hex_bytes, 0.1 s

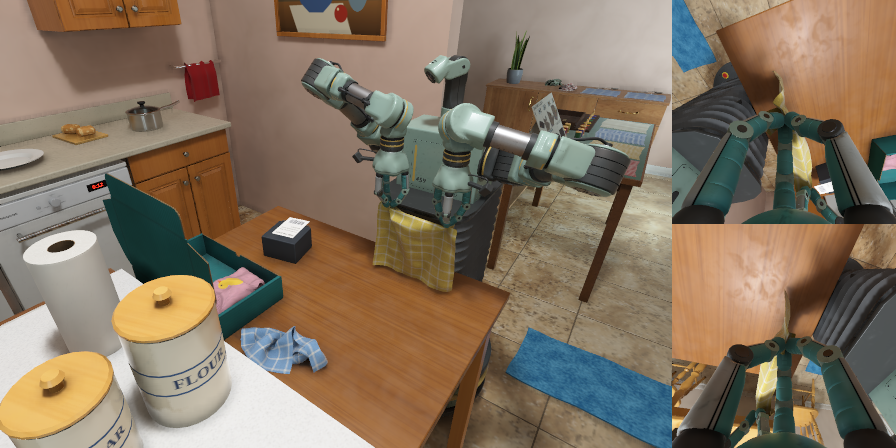R 135 476 950, 0 100 0, 79 0 62, 2, tips 0 -6 146, 6 7 146, -10 6 146. L 268 477 844, 1 100 0, -42 0 -91, 0, tips 0 9 147, 6 -4 146, -8 -3 147. Base. Camera 710, -1 50 87, 100 1 0

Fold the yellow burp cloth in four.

7E177986F800800800B988008008008008008008008008007E2881871800800800B23800800800800800800800800800800800800
